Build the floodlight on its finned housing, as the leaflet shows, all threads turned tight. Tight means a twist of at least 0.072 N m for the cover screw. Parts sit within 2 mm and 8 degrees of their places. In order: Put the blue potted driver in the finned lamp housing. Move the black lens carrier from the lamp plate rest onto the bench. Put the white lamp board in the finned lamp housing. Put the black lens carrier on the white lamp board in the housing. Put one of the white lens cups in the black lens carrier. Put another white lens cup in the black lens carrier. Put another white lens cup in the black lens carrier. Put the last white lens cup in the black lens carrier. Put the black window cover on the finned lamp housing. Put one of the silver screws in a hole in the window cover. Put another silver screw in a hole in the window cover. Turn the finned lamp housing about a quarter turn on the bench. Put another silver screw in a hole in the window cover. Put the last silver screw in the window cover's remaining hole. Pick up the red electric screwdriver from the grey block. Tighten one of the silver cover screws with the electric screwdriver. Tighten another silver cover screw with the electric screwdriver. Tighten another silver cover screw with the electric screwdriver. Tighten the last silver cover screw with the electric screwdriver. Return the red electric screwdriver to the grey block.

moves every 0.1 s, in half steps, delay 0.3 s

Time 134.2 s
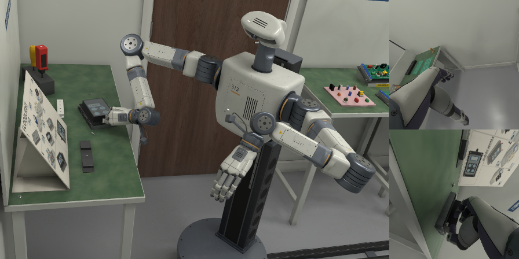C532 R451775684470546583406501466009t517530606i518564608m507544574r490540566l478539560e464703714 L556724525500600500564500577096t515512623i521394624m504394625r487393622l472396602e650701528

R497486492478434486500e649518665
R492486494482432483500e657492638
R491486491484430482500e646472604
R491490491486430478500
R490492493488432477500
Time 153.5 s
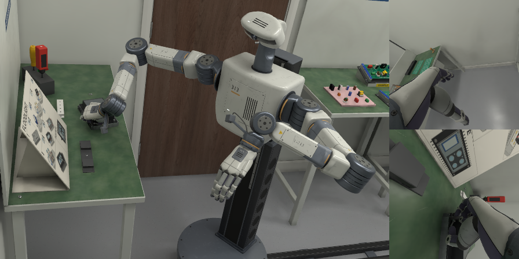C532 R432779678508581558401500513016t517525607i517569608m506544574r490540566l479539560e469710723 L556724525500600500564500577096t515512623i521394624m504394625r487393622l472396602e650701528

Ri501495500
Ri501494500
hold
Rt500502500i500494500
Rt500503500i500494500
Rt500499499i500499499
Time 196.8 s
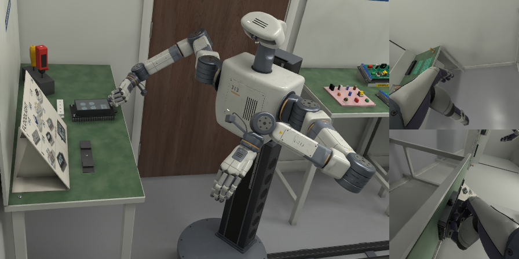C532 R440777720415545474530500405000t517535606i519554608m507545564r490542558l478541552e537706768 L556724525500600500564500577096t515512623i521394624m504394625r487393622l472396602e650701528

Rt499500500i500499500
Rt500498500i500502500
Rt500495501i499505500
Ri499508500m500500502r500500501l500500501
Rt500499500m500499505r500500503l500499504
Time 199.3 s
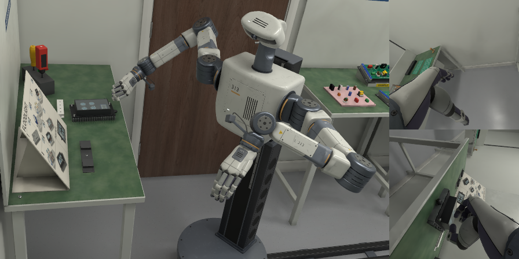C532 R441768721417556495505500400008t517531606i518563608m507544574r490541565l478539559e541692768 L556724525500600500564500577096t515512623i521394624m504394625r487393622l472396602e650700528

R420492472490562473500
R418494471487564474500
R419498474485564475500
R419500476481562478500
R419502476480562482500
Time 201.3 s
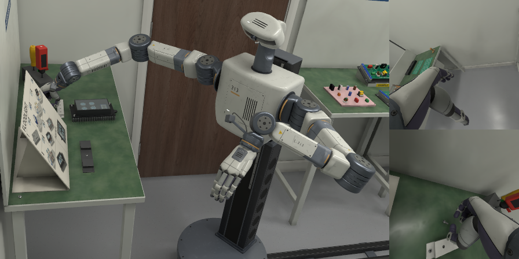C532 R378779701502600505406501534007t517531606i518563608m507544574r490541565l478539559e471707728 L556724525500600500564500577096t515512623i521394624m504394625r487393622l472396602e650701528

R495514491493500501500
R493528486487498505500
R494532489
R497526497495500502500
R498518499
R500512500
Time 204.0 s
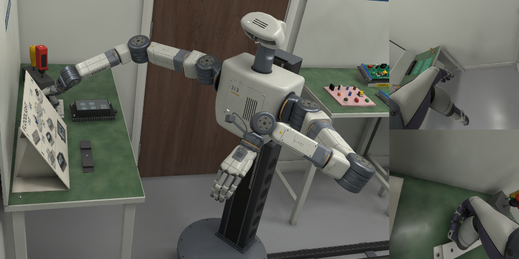C532 R377784699500600498406501534000t517535606i519553608m507544568r491540560l479539554e471708727 L556724525500600500564500577096t515512623i521394624m504394625r487393622l472396602e650701528

hold
hold
R519484491500504500500
R543466482500508500500
R569458474500510500500
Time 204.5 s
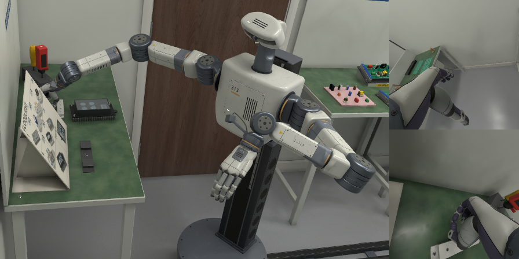C532 R377779699500600498406501534000t517535606i519553608m507545565r490541558l478541553e472707728 L556724525500600500564500577096t515512623i521394624m504394625r487393622l472396602e650701528

R584466466500512500500
R593476461500514500500
R596484458500514500500
R598490459501514498500
R598496459501514498500
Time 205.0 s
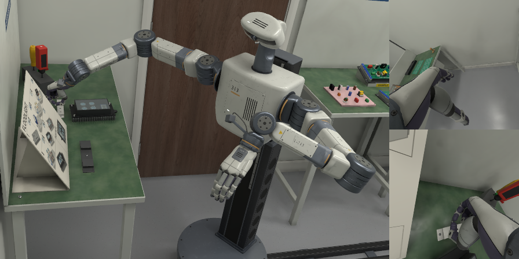C532 R389773694499600498408500540000t517535606i519553608m507545565r490541558l478541553e476704735 L556724525500600500564500577096t515512623i521394624m504394625r487393622l472396602e650701528

R600500460501514498500
R601506458501514498500
R598512459499514497500
R595522460499514497500
R590536462501514498500
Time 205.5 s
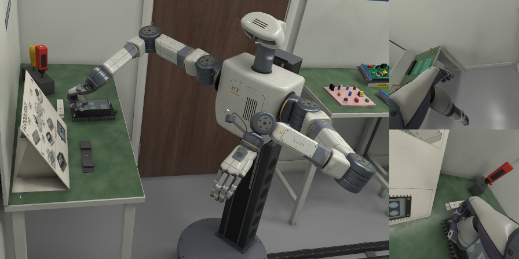C532 R413770684499600499414499551000t517535606i519553608m507545565r490541558l478541553e480701740 L556724525500600500564500577096t515512623i521394624m504394625r487393622l472396602e650701528

R582548465501514498500
R557552476501512498500
R533552486501508498500
R511540496
R503528499498502499500t501504498i500497499r500501499
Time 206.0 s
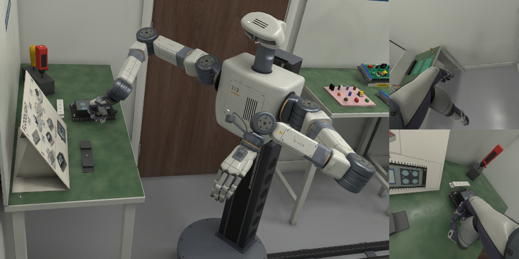C532 R436776674499600499421500561000t517535606i519553608m507545565r490541558l478541553e477703736 L556724525500600500564500577096t515512623i521394624m504394625r487393622l472396602e650701528

R500516500
R500512500
Rt502505497i501496498
Rt501504498i501497498
Rt500501500i500499500
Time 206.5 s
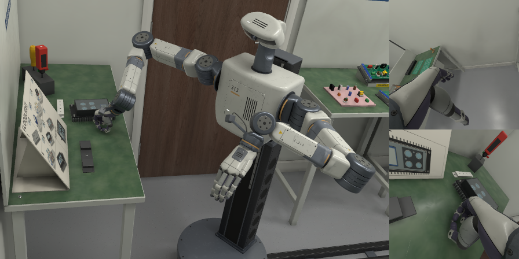C532 R441785673499600499423500564000t517535606i519554608m507545565r490542557l478541553e475706733 L556724525500600500564500577096t515512623i521394624m504394625r487393622l472396602e650701528

Rt499499500i499501500
Rt499496500i499503500
Rt500494500i500506500
Rt500494501i499509499m500500502r500499504l500499502
Rt500498500m500499507l500499504
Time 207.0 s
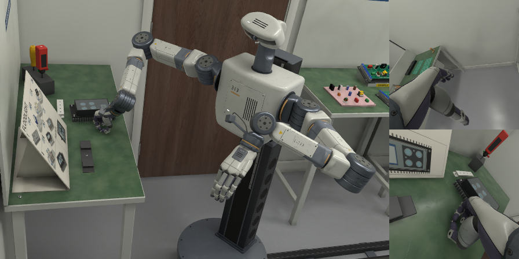C532 R441786673499600499423500564000t518535606i519554608m507545565r490542557l478541553e475706733 L556724525500600500564500577096t515512623i521394624m504394625r487393622l472396602e650701528

Ri499504500m500499508
Rr500500502l500500503
Rm499500503r500500502
Rr500500502l500500502
Rr500500502
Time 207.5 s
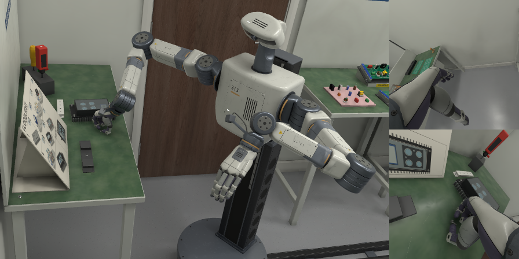C532 R440786673499600499423500564009t517530606i518564607m507544571r490541561l478540556e475706733 L556724525500600500564500577096t515512623i521394624m504394625r487393622l472396602e650701528

Rm500500501r500500502l501500501
hold
R500496500r500500501
R500486500r500499501l500499501
R500482500500490500500
R500484500499470502500
R499490502497450503500
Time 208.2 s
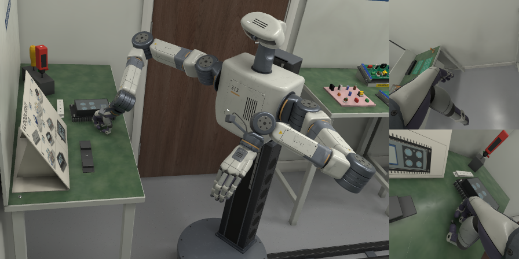C532 R440786673499600499423500564009t517530606i518564608m506543574r490541565l479540559e475706733 L556724525500600500564500577096t515512623i521394624m504394625r487393622l472396602e650701528

R499492502494438504500
R499492502492430503500
R500492500493426501500
R499492497493428501500
R497492497492428498500
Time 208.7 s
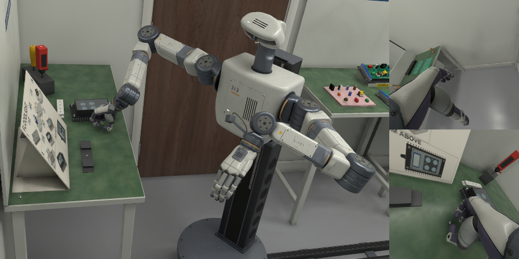C532 R440782673498600496406500533009t517530606i518564608m506543574r490540566l478539560e480701739 L556724525500600500564500577096t515512623i521394624m504394625r487393622l472396602e650701528

R496494498492428498500
R496494498493426497500
R496494498493436497500
R495494498494452499500e502474495
R495496498496468500500
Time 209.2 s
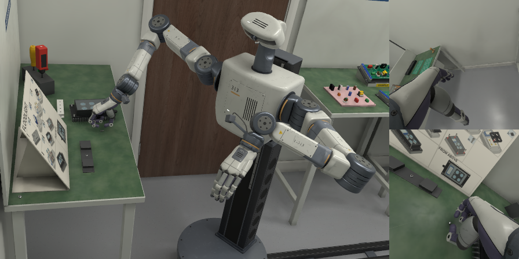C532 R440781672504599490404501471009t517530606i518564608m506543574r490540566l478539560e491690748 L556724525500600500564500577096t515512623i521394624m504394625r487393622l472396602e650701528

R497498497496472498500
R498498499497472497500e484472477
R498498499498474499500
R496498498498474499500
R496498498498472499500
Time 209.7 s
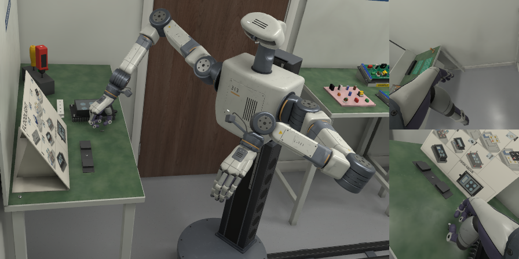C532 R440780671510599489421501439009t517530606i518564608m506543574r490540566l478539560e491683747 L556724525500600500564500577096t515512623i521394624m504394625r487393622l472396602e650701528

R497498497497470497500
R500498496497470497500
R500498496499468497500
R498498495499454497500
R494498493498438495500
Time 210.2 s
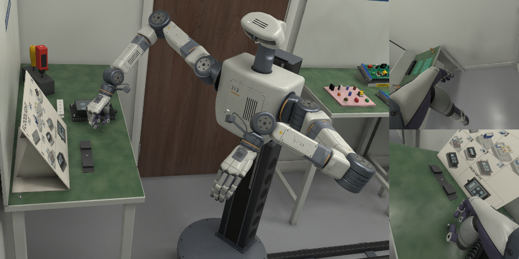C532 R439779671514599490437501422009t517530606i518564608m506543574r490540566l478539560e490685747 L556724525500600500564500577096t515512623i521394624m504394625r487393622l472396602e650701528

R493498490496428494500
R493498490497426492500
R493500490499426493500
R495500491501426494500
R498504490502428492500
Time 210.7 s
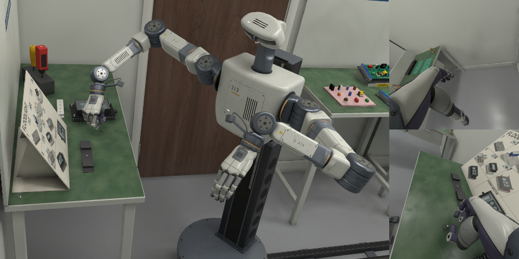C532 R438778669522598497486500401009t517530606i518564608m506543574r490540566l478539560e484698743 L556724525500600500564500577096t515512623i521394624m504394625r487393622l472396602e650701528

R497506492503428493500
R499508493503428493500
R498508495505430494500
R502506496504442495500
R501504498503456497500
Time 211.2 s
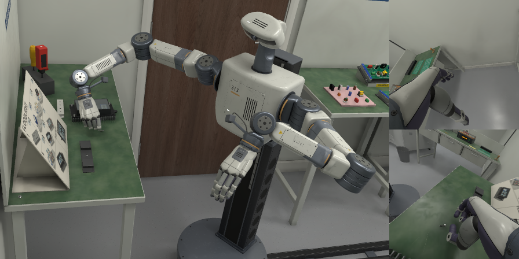C532 R437779668525596511542500409009t517530606i518564608m506543574r490540566l478539560e473707731 L556724525500600500564500577096t515512623i521394624m504394625r487393622l472396602e650701528

R500502500503476499500
hold
hold
hold
R507506503500490500500
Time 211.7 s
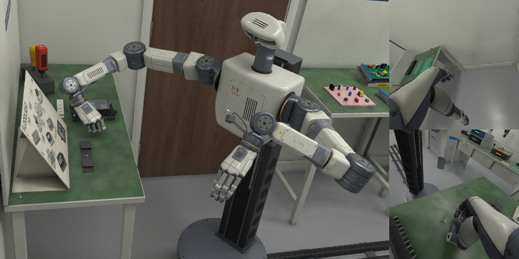C532 R437780667521595523573500432009t517530606i518564608m506543574r490540566l478539560e467713718 L556724525500600500564500577096t515512623i521394624m504394625r487393622l472396602e650701528

R515512507500478500500
R518516508501470498500
R516514507501472498500
R513516506500482500500
R506518507500492500500
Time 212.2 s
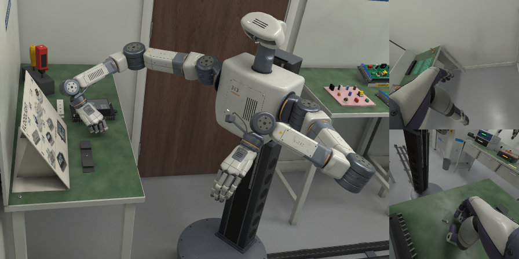C532 R439782669519595525579500439009t517530606i518564608m506543574r490540566l478539560e467713718 L556724525500600500564500577096t515512623i521394624m504394625r487393622l472396602e650701528

R504518506
R503512503
R502506501
hold
hold
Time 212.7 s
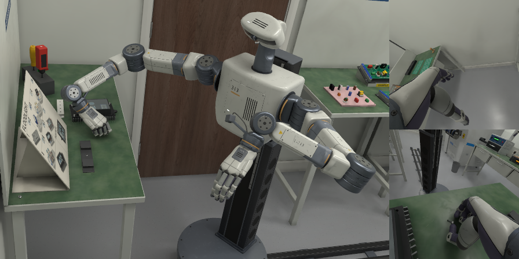C532 R441786670516595527586500449009t517530606i518564608m506543574r490540566l478539560e466715717 L556724525500600500564500577096t515512623i521394624m504394625r487393622l472396602e650701528

Rt500505500i501495500
hold
Ri500495500
Ri500495500
Rt500501500i500495500
Rt500497500i501494499
Rt500496500i501494499
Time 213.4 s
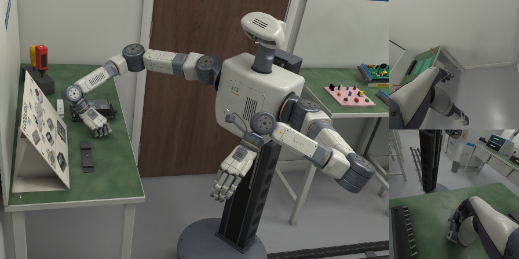C532 R441786670516595527586500448001t517535606i518559608m506544574r490540566l478539560e466715717 L556724525500600500564500577096t515512623i521394624m504394625r487393622l472396602e650701528

Rt500501499i500498498
Rt500505498i500498498m500500497r500500497l501501497
hold
Rt501504499i501497498m500500497r500500497
Ri501496498m500500497r500500497l500500498
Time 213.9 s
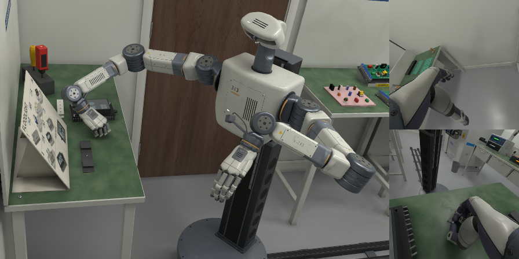C532 R441786670516595527586500448000t517533606i519553607m506544574r490540566l478539560e466715717 L556724525500600500564500577096t515512623i521394624m504394625r487393622l472396602e650701528

R500496500m500500497l500500498
R500490500m500500497r500500497l500500498
R500484500m500500497l501501498
R500480500
R500476500m500500497r500501498l500501498
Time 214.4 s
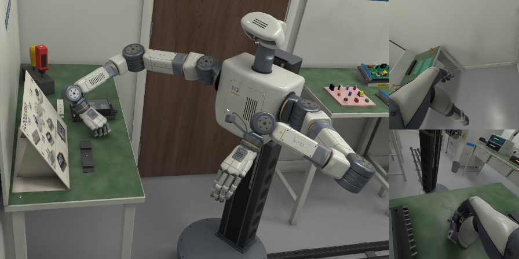C532 R441786670516595527586500448000t518535606i519554607m506544569r490540561l479540555e466715717 L556724525500600500564500577096t515512623i521394624m504394625r487393622l472396602e650701528

R500474500
R500478500
R500488500m500501499r500502499
hold
hold
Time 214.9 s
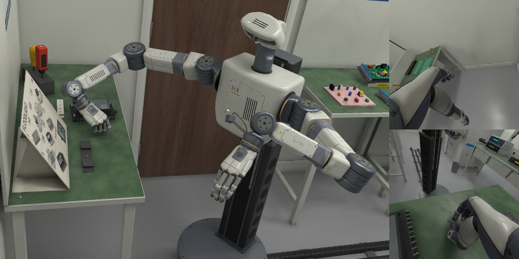C532 R441780670516595527586500448000t518535606i519554607m506544565r490541558l478541552e467713718 L556724525500600500564500577096t515512623i521394624m504394625r487393622l472396602e650701528

R503486512485508509500
R508472526468518521500
R514464546456528533500
R520466557451530539500
R522470563450532543500e614414620
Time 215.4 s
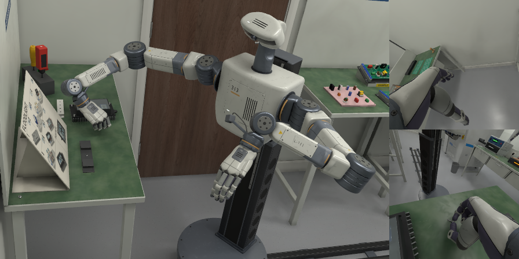C532 R441779670515596524585500447000t518535606i519554607m506545564r490543557l478541552e468712721 L555724525500600500564500577096t515512623i521394624m504394625r487393622l472396602e650701528

R523476561452532546500
R523482561454532547500
R523486565457532551500
R520490566461532552500e658528577
R518496566464532554500e671586568
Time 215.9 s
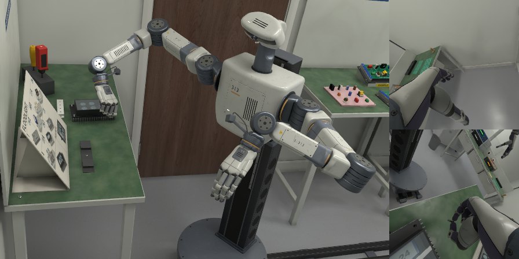C532 R444771682483597485569501427000t518535606i519554607m506545564r490543557l478541552e492693750 L556724525500600500564500577096t515512623i521394624m504394625r487393622l472396602e650701528

R516506562467532558500e674624547 Le498496499
R511518553470530557500e657632517
R502526534478524547500e616618496
R496528514486518535500e567580489
R494526504493510521500e527538493
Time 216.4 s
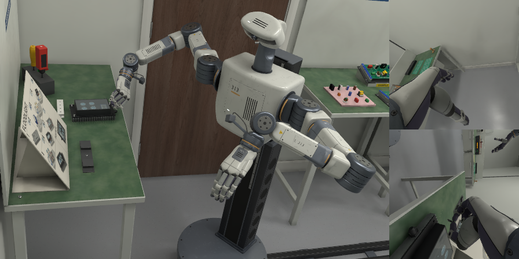C532 R447768699431565468543500410000t518535606i519554607m506545564r490543557l478541552e539710768 L556724525500600500564500577096t515512623i521394624m504394625r487393622l472396602e650701528

R497522503
hold
hold
hold
R500500500
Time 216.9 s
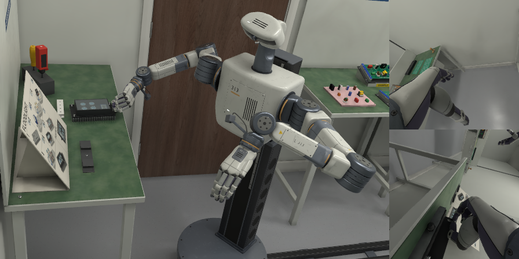C532 R446773702416545471532500405000t518535606i519554607m506545564r490543557l478541552e548721766 L556724525500600500564500577096t515512623i521394624m504394625r487393622l472396602e650700528

hold
R501502494
R501504483
R500504480e496510498
R499506488e499514497
Re503512497
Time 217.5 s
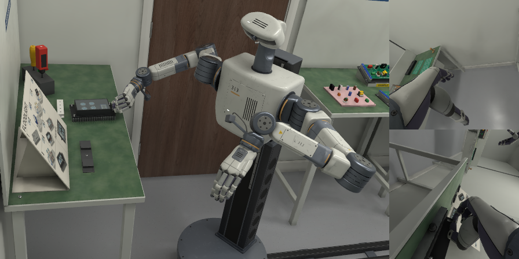C532 R446774702416545471533500405000t518535606i519554607m506545564r490543557l478541552e548721766 L556724525500600500564500577096t515512623i521394624m504394625r487393622l472396602e650700528

R500504500
hold
hold
hold
hold
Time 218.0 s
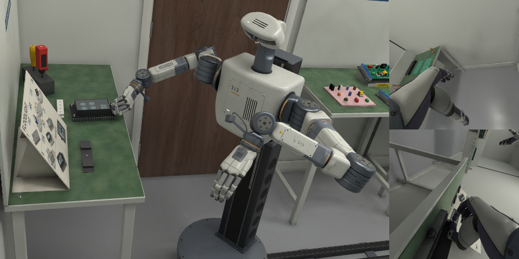C532 R446775700416545471533500406000t518535606i519554607m506545564r490543557l478541552e548724766 L556724525500600500564500577096t515512623i521394624m504394625r487393622l472396602e650700528

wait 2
R500502500
R500504500
R500506500
hold
R502504501
R502504501t499504498i500497499
R502506501
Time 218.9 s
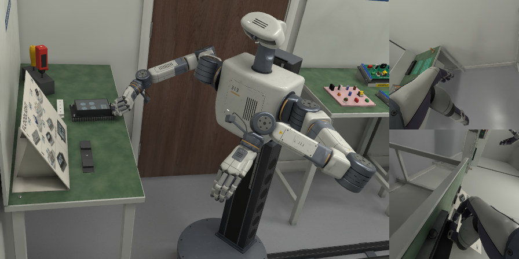C532 R446776699416545471533500406000t518535606i519554607m506545564r490543557l478541552e547724765 L556724525500600500564500577096t515512623i521394624m504394625r487393622l472396602e650700528

R500504500
R500504500
R500504500
hold
hold
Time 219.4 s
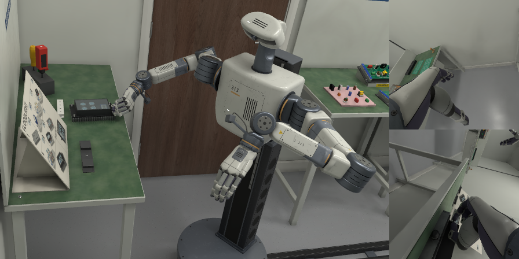C532 R446777700416545471533500406000t516535606i519554608m506545564r490543557l478541552e548725765 L556724525500600500564500577096t515512623i521394624m504394625r487393622l472396602e650700528

hold
Rt501501499i501498499
Rt500499500i500499500
Rt500498500i500502500
Rt500495502i499505500
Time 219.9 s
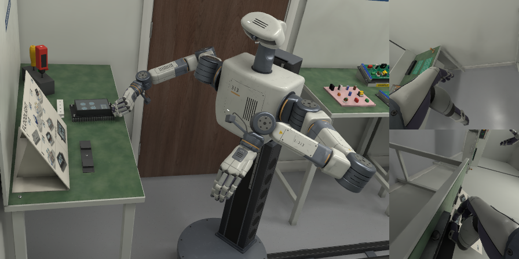C532 R447777700416545471533500406000t516535606i519554608m506545564r490543557l478541552e548725765 L556724525500600500564500577096t515512623i521394624m504394625r487393622l472396602e650700528

Rt500496501i499508500m500500501r500500501l500500501
Rt501499500m500499505r500498503l500500502
Rm500500506r500498504l500500503
Rm500500506r500498504l500500503
R502498501i500500499m500500505r500498503l501498503e498488504
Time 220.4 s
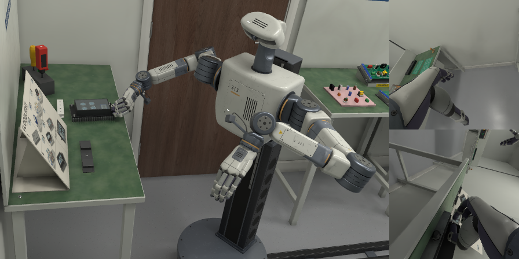C532 R446777700416545471533500405006t516531607i518559608m506545564r490543557l478541552e548725765 L556724525500600500564500577096t515512623i521394624m504394625r487393622l472396602e650700528

R508496502m500499504r500499503l501498503e499478506
R517492506t501499500i500502499m500500502l501499503e505462509
R527486508501500498500i500502500m500500501r500500502l500500502e507448510
R523486508m500500501e507454508
R512492503r500501501l500500501
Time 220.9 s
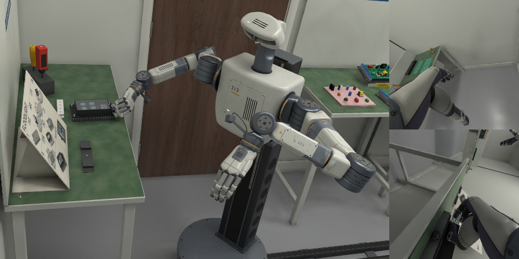C532 R447777700416545471533500405006t517532606i518562608m506544573r490539563l479539557e547723766 L556724525500600500564500577096t515512623i521394624m504394625r487393622l472396602e650700528

hold
Rr500501501
hold
hold
R500488500
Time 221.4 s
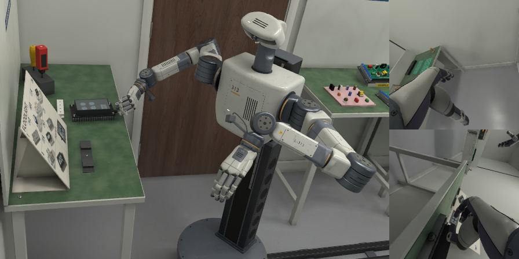C532 R451775701416546471533500405008t518531606i518564608m506543574r490540565l479539560e549715767 L556724525500600500564500577096t515512623i521394624m504394625r487393622l472396602e650700528

R500474500
R500460500e500464504
R500454500e500458504
R501466498e497466503
Re504488502
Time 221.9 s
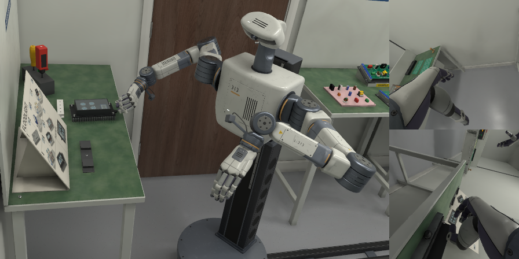C532 R451770701416546471533500405008t518530606i518564608m506543574r490540566l479539560e549712768 L556724525500600500564500577096t515512623i521394624m504394625r487393622l472396602e650700528

hold
hold
hold
hold
hold
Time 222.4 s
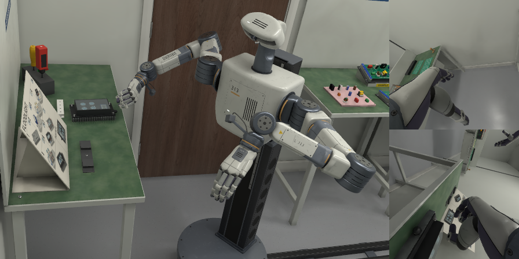C532 R451766701416546471533500405008t518530606i518564608m506543574r490540566l479539560e549708768 L556724525500600500564500577096t515512623i521394624m504394625r487393622l472396602e650700528

Rt500497504i499503505m500500504r500500501
Rt500486514i498517515m499502519r500498512l501498505
Rt500471518i500532517m498522542r498511540l501500525
Rt499464512i502535509m498555545r496545553l497524545
Rt499472503i503521501m499553529r497561540l491558538
Rt497486498i504509498m500535507r499549514l492559517
Rm500517499r501525500l497536499
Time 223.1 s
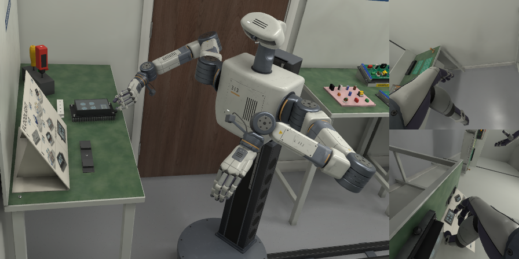C532 R451766701416546471533500405048t518509624i516591626m505554608r489542596l480537577e549708768 L556724525500600500564500577096t515512623i521394624m504394625r487393622l472396602e650701528

Rr501512498l501514495
R499498502501502498500t500504501i500493501m500493500r500496499l501493503
R490482507503514488500t500511501i500484501m500488500r500490499l500492504e495468502
R481462513506530477500t500515501i500485501m500488500r500489500l500491504e482426501
R467450520507544466500t500512500i500490500r500490500e462390496
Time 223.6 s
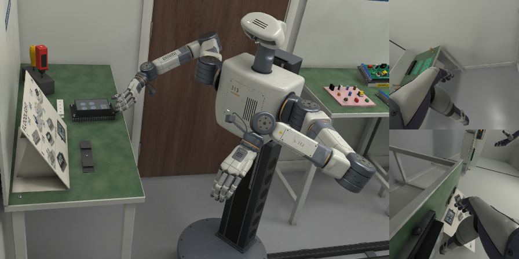C532 R451766701416546471533500405096t515489623i521605624m504605625r488604622l472600605e549708768 L556724525500600500564500577096t515512623i521394624m504394625r487393622l472396602e650701528

R455450526506552459500t500504500m500495500r500495500e438362482
R446454532502554457500t500504500m500495500r500496500e423352467
R442458535496556456500t500504500i500498500m500499500e419358452
R443462538491556456500t500503500i500499500m500498500e425380444
R440462541489556457500t500502500i500498500e430404442
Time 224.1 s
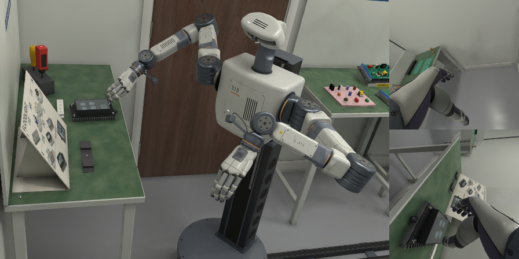C532 R444757707427568499501500400069t515504625i521587625m504590625r488589622l472589609e542688767 L556724525500600500564500577096t515512623i521394624m504394625r487393622l472396602e650701528

R440464541484556458500t499500500i500501500e438432448
R439466542481556460500t500499500i500501500e446458460
R440468545475556462500t500499500i500501500e454484475
R438468549472556465500e457506487
R438470549468556468500e462526500
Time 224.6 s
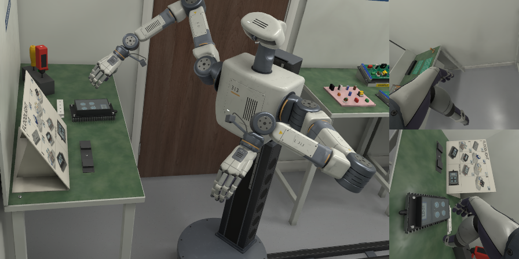C532 R429748718466592519451500413064t515507625i521587625m504587625r488588622l472589609e520658752 L556724525500600500564500577096t515512623i521394624m504394625r487393622l472396602e650700528

R440470549468556470500e465540510
R440472549464556473500e468554516
R442474550462556478500e468562518
R441478552460554482500e470568517
R443478553460554486500e473568516
